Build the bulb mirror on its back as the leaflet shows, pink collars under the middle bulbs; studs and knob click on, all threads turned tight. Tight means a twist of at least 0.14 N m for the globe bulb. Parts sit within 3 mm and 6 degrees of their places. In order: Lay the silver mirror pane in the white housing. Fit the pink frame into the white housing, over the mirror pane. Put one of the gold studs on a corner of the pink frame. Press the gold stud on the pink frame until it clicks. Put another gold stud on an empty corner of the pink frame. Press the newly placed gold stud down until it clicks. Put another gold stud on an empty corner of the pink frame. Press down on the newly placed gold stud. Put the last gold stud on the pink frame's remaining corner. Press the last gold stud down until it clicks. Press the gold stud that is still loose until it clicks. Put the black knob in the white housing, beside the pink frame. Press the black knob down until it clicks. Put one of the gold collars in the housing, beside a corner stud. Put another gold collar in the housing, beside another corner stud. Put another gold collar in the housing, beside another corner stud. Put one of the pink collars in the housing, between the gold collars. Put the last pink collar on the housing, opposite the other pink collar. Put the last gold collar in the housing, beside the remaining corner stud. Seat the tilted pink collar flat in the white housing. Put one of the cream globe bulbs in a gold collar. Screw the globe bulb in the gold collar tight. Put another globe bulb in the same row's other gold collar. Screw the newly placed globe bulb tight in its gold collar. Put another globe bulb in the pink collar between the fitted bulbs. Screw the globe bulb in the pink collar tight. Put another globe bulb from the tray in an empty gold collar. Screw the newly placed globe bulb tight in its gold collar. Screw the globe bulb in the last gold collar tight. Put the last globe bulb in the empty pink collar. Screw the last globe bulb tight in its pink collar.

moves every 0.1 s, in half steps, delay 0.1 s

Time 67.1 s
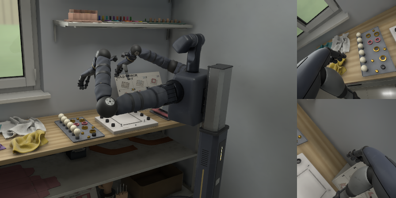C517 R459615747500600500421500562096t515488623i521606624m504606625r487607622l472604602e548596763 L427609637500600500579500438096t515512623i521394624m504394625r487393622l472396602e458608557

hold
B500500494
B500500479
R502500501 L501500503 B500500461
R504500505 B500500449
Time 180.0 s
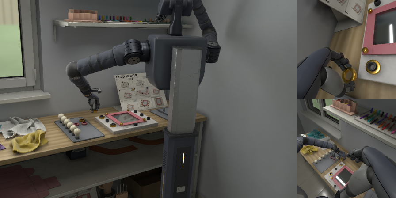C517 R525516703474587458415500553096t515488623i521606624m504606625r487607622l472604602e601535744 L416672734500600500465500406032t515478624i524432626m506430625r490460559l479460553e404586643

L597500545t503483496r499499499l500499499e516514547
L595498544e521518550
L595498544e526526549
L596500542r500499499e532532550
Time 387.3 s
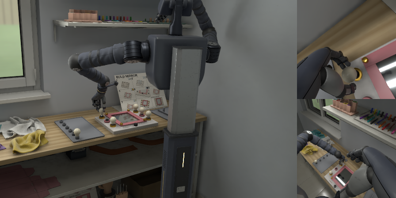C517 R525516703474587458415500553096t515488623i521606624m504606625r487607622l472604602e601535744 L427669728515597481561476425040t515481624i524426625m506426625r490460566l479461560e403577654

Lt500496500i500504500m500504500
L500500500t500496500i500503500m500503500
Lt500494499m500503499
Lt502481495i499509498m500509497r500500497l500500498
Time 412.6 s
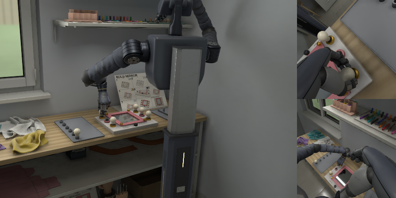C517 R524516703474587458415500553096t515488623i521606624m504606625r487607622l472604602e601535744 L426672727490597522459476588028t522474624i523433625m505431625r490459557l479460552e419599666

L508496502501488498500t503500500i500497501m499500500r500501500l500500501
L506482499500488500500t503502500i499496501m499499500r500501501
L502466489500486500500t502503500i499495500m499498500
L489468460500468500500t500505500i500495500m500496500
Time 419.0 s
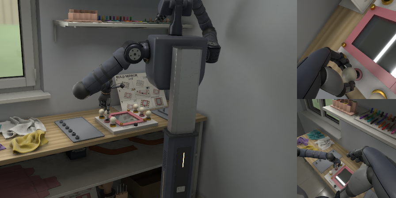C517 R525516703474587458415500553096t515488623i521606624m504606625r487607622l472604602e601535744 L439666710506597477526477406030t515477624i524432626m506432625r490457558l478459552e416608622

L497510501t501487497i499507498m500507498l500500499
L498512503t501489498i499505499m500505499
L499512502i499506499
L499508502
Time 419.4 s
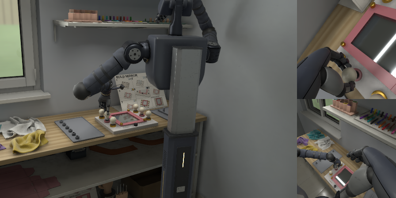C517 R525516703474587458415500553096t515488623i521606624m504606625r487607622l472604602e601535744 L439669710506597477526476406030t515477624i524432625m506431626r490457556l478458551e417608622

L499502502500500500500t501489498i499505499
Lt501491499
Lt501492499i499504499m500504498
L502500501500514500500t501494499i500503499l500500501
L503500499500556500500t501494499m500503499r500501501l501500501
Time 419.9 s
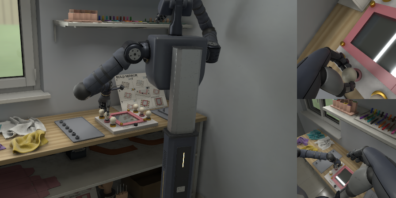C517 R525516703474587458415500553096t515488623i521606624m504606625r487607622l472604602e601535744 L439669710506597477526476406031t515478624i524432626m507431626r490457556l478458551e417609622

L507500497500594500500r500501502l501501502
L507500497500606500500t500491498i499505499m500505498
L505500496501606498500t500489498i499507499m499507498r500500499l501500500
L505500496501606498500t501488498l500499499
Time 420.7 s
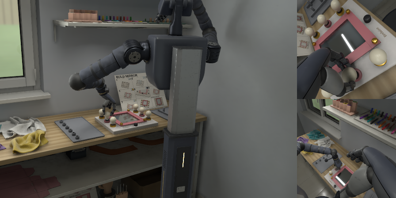C517 R525516703474587458415500553096t515488623i521606624m504606625r487607622l472604602e601535744 L440669710478597490412476459030t515477624i524431626m506431626r490457556l478458551e410599633

L499500494501612498500t500496499i499503499m500503499r500501501l501501501
L499500494500612500500t500494499i499504499m500504498r500501502l501501502
L498500496500612500500t500491499i499506499m500505498r500501501l500501501
L497500498500612500500t500489498m500506498r500500499
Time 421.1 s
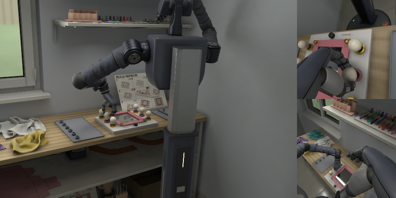C517 R525516703474587458415500553096t515488623i521606624m504606625r487607622l472604602e601535744 L440669709478597510411476539031t515478624i524431625m506431626r490458557l479459552e411600644

L497500498500610500500t500486497i499507498m500507498l500499499
L497500498500610500500t499488497r500499498
L496500500500606500500t499492499i500505499m500505499r500499499
L497500501499574502500t500497500i500502500m500501500r500500501l500501500
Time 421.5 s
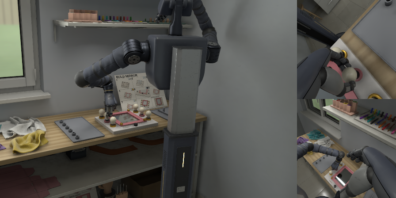C517 R525516703474587458415500553096t515488623i521606624m504606625r487607622l472604602e601535744 L439669709493597523470476592030t516477624i523431625m506431626r490457557l478458552e412599652

L499500502499532502500t500501500i500499500m500499500r500501501l500501501
L502504501500468500500t500502500i500498500m500498500
L503506502500414500500t500504500i500497500m500497500
L503504502500392500500t500504500i500496500m500496500
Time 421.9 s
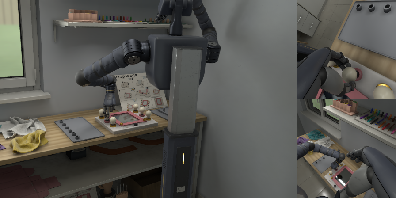C517 R525516703474587458415500553096t515488623i521606624m504606625r487607622l472604602e601535744 L439670709498597524492476597034t516478624i524429626m506429626r490458557l478459552e413599653

L503502502501390498500i500495500m500496499r500500503l500500502
L503500502501390498500i500497500r500501504
L503500502500388500500r500501503l501502504
L501498503500388500500r500500502
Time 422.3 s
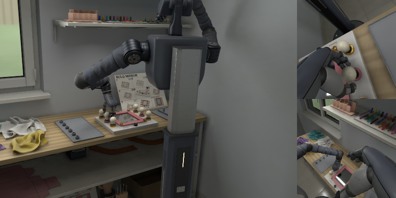C517 R525516703474587458415500553096t515488623i521606624m504606625r487607622l472604602e601535744 L439670710481597515423476559042t515482624i524424626m506425625r490458560l478459554e413601647

L501500503500390500500r500500502l501501503
L500500504500390500500r500500502l501500503e488490448
L500500504502390501500r500500502
L498498503502390501500r500500502
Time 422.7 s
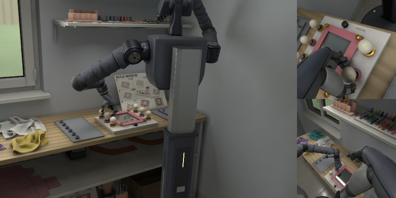C517 R525516703474587458415500553096t515488623i521606624m504606625r487607622l472604602e601535744 L439670710476597495405476481043t516482624i524424626m506425625r490459563l479461558e411601636

L499500502501392498500r500500502l500500501
L499500502501394498500
L499500502500394500500t499497500i500504500m500502500r500501501
L497500501500392500500t499495500i500506500m500505500r500501501
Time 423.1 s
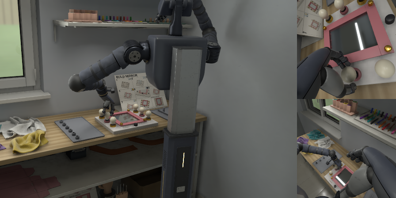C517 R525516703474587458415500553096t515488623i521606624m504606625r487607622l472604602e601535744 L439670710487597480449476417043t516482624i524424626m506425625r490459565l479461559e410600627

L497500501500392500500t500495500i500506500e534542479
L497500501500418500500t500495500m500505500
L498500499500456500500t501490498i499506499m500504499r500500499l500500499
L502500501499518502500t502477494i498512497m500509497r500500497l500500498
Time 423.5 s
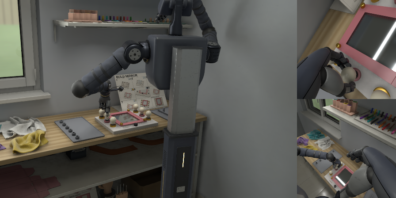C517 R525516703474587458415500553096t515488623i521606624m504606625r487607622l472604602e601535744 L439670710503597477513476404034t515479625i524430626m506429625r490460566l479461559e416607622

L504502500499578502500t504471490i498515495m500512495l501500497
L504500500500604500500t503476493i498513496m500510496r500500497
L503500499500606500500t502480494i499510497m500508497r500500497l501499497
L503500499500606500500t502483496i499509498m500507498r500500497
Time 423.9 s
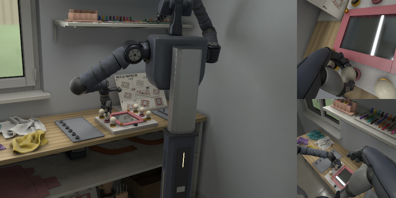C517 R525516703474587458415500553096t515488623i521606624m504606625r487607622l472604602e601535744 L439670710496597476487476404030t515476624i524431625m506430625r490460563l479461557e412601624

L504500498501606498500t501485496i499508498m500506498r500500497l500500498
L504500498501608498500t501486497i499507498m500505498r500500497l500500498
L502500497500612500500t501487497l500500498
L502500497500612500500t500488497m500504498r500499498l500499498
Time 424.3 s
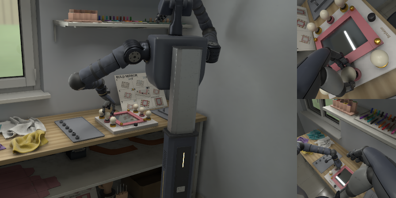C517 R525516703474587458415500553096t515488623i521606624m504606625r487607622l472604602e601535744 L439670710479597488416476451031t515476624i524431625m506430625r490460559l479460554e409598632

L502500497498612499500t500486496m500505498
L500500496498612499500t501483496i498509498m500507498l500499499
L500500496500612500500t501479494i498511497m500509497r499499499l500499499
L500500496500612500500t502476493i498512497m500510497
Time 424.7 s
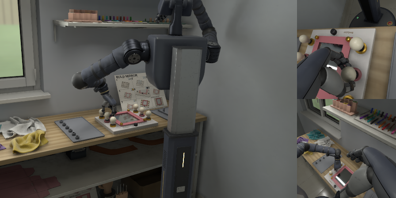C517 R525516703474587458415500553096t515488623i521606624m504606625r487607622l472604602e601535744 L439670710477597508408476531031t515476624i524431625m506430624r490459557l478459552e411600643

L498500496499612502500r500499499l500499499
L498500496499612502500t501475493i498514497m499511497r500499499
L497500498499612502500t501477494i498513497m499510497
L498500499497590501500t500489498i499506499m500505499
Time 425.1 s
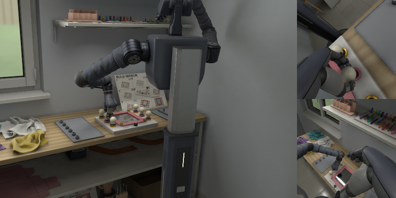C517 R525516703474587458415500553096t515488623i521606624m504606625r487607622l472604602e601535744 L439671710491597523462475589030t515476624i524431625m506431625r490458556l478458551e412599652

L500500500498552499500t500500499i500499500m501500500r500501501
L501500498500494500500t500501500i500498500m501498500
L503500499500434500500t500502500i500497500m500497500
L504500500500398500500t500503500i500496500m500496500
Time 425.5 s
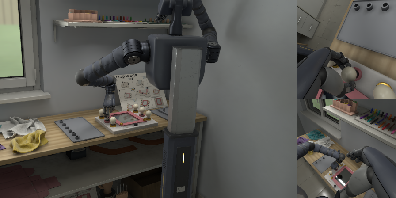C517 R525516703474587458415500553096t515488623i521606624m504606625r487607622l472604602e601535744 L439671710500597524497476597034t516478624i524430626m506430625r490459557l478458551e412598654

L503500502500388500500
L503500502500388500500r500500501l500501501
L503500502500390500500m500499500r500500503l500500503
L501500503500390500500i500499500m500499500r500501503l500501504
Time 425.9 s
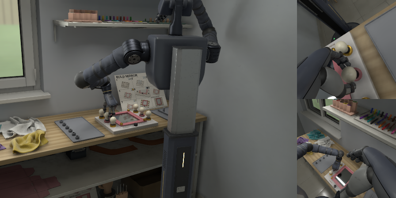C517 R525516703474587458415500553096t515488623i521606624m504606625r487607622l472604602e601535744 L439671710483597516428476565040t515481624i524426626m506426625r490459557l478458551e412601648

L501500503500388500500r500501507l501502506
L500500504500388500500
L500500504500390500500l500500502
L498500503502392501500r500500502l500500502
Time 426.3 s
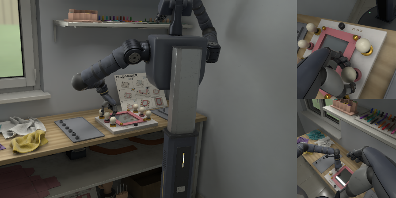C517 R525516703474587458415500553096t515488623i521606624m504606625r487607622l472604602e601535744 L439671710476597497404476489041t515481624i524425626m506425625r490460564l479460557e411601638

L499500502502392501500
L499498502500394500500
L499498502500394500500
L499500502500392500500t500496501i500506500m500505500
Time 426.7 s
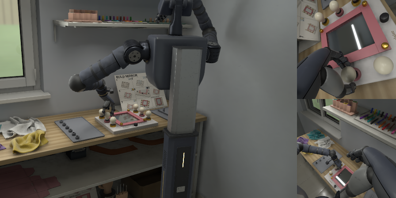C517 R525516703474587458415500553096t515488623i521606624m504606625r487607622l472604602e601535744 L439671710485597481442476422041t515481624i524425626m506425625r490460566l478460559e410600628

L497500501500390500500
L497500501500406500500t499496500i500505500m500505500
L497500501502440501500t500495499i499503499m500502499
L498500499502470501500t501482495i499509497m500508497r500499498l501500498
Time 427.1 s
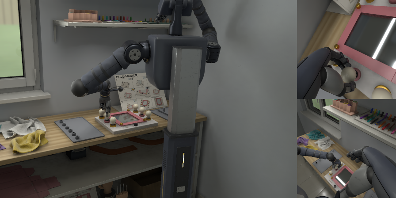C517 R525516703474587458415500553096t515488623i521606624m504606625r487607622l472604602e601535744 L439670710503597476513476404034t515478625i524430626m506429625r490460566l478460559e415606622

Lt504471491i498514496m499513495r500500497
Lt504472491i498514496r500500497l501500497
Li498515496m499513495r500500497
Lt504474492m500512496r500500497l500500498
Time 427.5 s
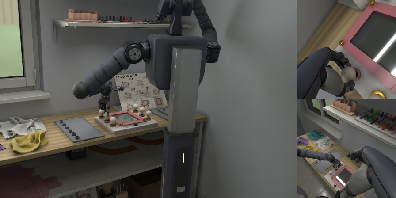C517 R525516703474587458415500553096t515488623i521606624m504606625r487607622l472604602e601535744 L439671710506597477526477406030t514476624i524431625m506430625r490460563l479460557e417608622

L501500503500522500500t504477494i498513497m500511497r500500497l500500498
L503500502498566499500t503480494i498511497m500510497r500500497l500500498
L504500500500598500500t502483496i499509498m500507498l500499498
L506502499500606500500t501487497i499507498m500505498r500499497l500499498
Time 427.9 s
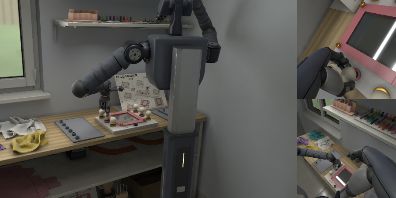C517 R525516703474587458415500553096t515488623i521606624m504606625r487607622l472604602e601535744 L439671710501597476504476403030t515476624i524431625m506431625r490460560l479460554e414604623

L504500498500606500500t501489498i499506499m500504499l500499498
L504500498500606500500t501490498m500503499l500499498
L503502495501608498500t501488498m500504499r499499499
L503502495501610498500t500487497i499507498
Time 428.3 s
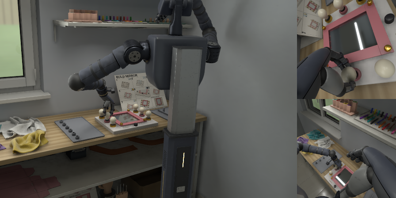C517 R525516703474587458415500553096t515488623i521606624m504606625r487607622l472604602e601535744 L439671710483597482433475430031t516477624i523431625m506431625r491459557l478459552e409598630

L503500495500612500500m501505498r499498499
L500500496500612500500
L500502496500612500500t501486497i500508499
L499500494500612500500t501483496i499509498m500507498
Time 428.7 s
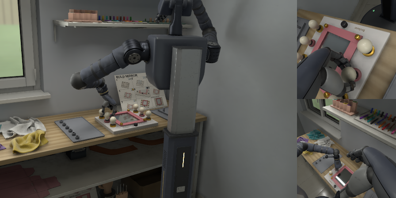C517 R525516703474587458415500553096t515488623i521606624m504606625r487607622l472604602e601535744 L439671710476597501403476503031t515477624i523431625m506431625r490458556l478458551e410599640

L498500496498612499500t501481495i499510498
L498502496498612499500t501482496i499509498
L497500498500610500500t501484496i499508498
L497500498500610500500t500485496m500506498
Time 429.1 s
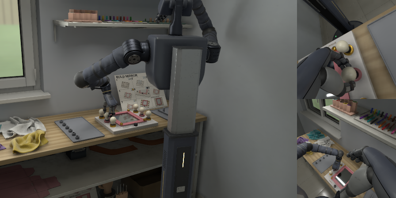C517 R525516703474587458415500553096t515488623i521606624m504606625r487607622l472604602e601535744 L439671710483597517431476568030t516477624i524431625m506431625r490457556l478458551e412600650

L496500500500600500500t500490498i499505499m500504499
L497500501500566500500t500498500i500501500m500501500
L500500500500520500500t500501500i500499500m500499500
L502500501500456500500t500502500i500498500m500498500
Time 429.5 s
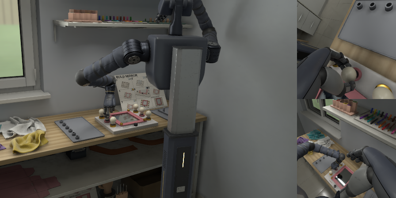C517 R525516703474587458415500553096t515488623i521606624m504606625r487607622l472604602e601535744 L439671710501597524501476597032t515477624i524431626m506431625r490457556l478458551e412598654

L503502502500408500500t500503500i500497500m500497500
L504502500500390500500t500504500i500496500m500496500
L503500502500388500500t500503500i500496500
L503498502500390500500t500501500r500503503l500501501
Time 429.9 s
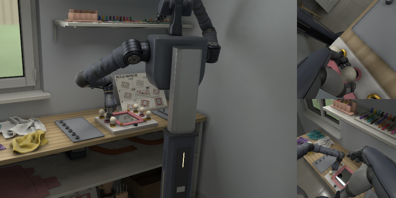C517 R525516703474587458415500553096t515488623i521606624m504606625r487607622l472604602e601535744 L439671710488597521450476583039t515481624i524427626m506427625r490457556l478458551e413600651

L503498502500390500500r500502506l501502505
L501500503500388500500r500501505l500501504e488494450
L500500504501388498500r500500503l500501503
L500500504502390501500r500500502l501502503
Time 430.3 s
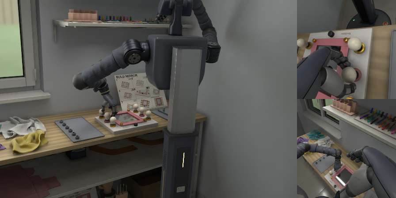C517 R525516703474587458415500553096t515488623i521606624m504606625r487607622l472604602e601535744 L439671710476597504405476518042t515482624i524425626m507425625r490460561l478460555e411600642

L501500503502390501500r500500502l501501503
L499500502502392501500r500500502
L498500503500394500500r500500502
L498498503501394498500r500500502l500500502e512516458
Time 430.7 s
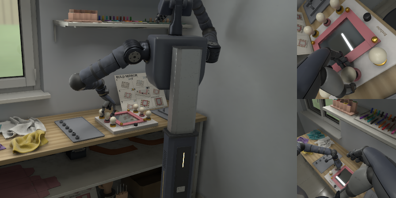C517 R525516703474587458415500553096t515488623i521606624m504606625r487607622l472604602e601535744 L439671710480597486423476441042t515482624i524425626m507425625r490460563l479461558e410599631

L499500502501394498500t500495500i500505500m500504500r500500502e525534459
L498500499500392500500i500506500m500505500
L496500500499396502500t500495500i500506500m500505500
L497500501499424502500t500497499i500502499m500501499
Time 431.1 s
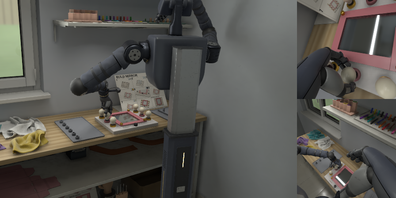C517 R525516703474587458415500553096t515488623i521606624m504606625r487607622l472604602e601535744 L439671710495597477479476405037t515480624i524427626m506427625r490460566l478461560e414604623

Lt501484496i499507498m499506497r500500498l501499498
L503500499500530500500t503473491i498512496m499512495r500500497
L504500500500584500500t504468489i498515496m499514495l501500497
L504500500500606500500t504469489i498515496m500515495r500500497l501500497
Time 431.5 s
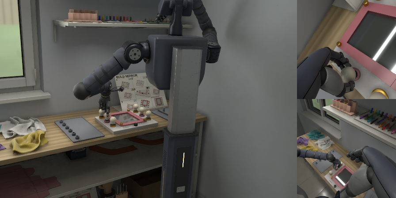C517 R525516703474587458415500553096t515488623i521606624m504606625r487607622l472604602e601535744 L439671710504597476518476405031t514476624i524431625m506430624r490460565l479461559e416607622

L504500500500608500500t503469489i498516496m500515495r500500497
L503500499500606500500t503471490i498515496m500514495l500500498
L504500498501606498500t502475493i498513497m500511497r500500497l500500498
L504500498501608498500t501481495i498509498m500508498l500500498
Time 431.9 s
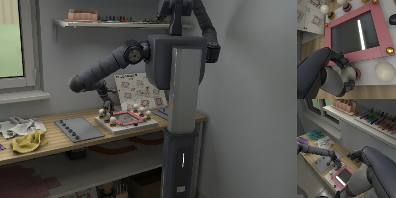C517 R525516703474587458415500553096t515488623i521606624m504606625r487607622l472604602e601535744 L439671710484597481439475425029t516475624i524431625m505431624r490460561l479461555e410600628

L502502497501610498500t500485496i499507498m501506498r500499497l500499498
L502502497498612499500t500488498i499506499m501505499l500499498
L502502497498614499500t499491498i499505499m501504499r500499498
L500502496498614499500t499488497i499506498m500505498r500499498l500499499
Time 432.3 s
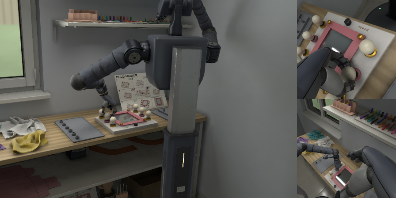C517 R525516703474587458415500553096t515488623i521606624m504606625r487607622l472604602e601535744 L439671710476597499403476494031t516476624i524431625m506430625r490459558l478460553e410600638

L500502496500612500500l500499499
L498502496499612502500t499485497i499507499m500506498r500499499l500499499
L498500496497612501500t500480495i499510498m500509497r500499500
L497500498497612501500t501475492i498512497m500511496
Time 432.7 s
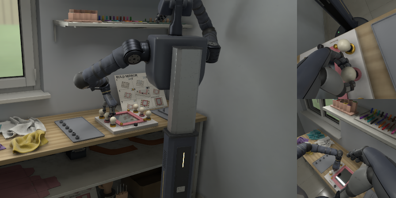C517 R525516703474587458415500553096t515488623i521606624m504606625r487607622l472604602e601535744 L439671710482597517425475561031t516476624i524431625m506430625r490458556l478459551e412600648

L498502499499610502500t501479494i498510497m500509497
L498500499499582502500t500492498i499504499m500504499
L501500498497542501500t500501500i500499500m500499500
L503500499498482499500t500502500i500498500m500498500
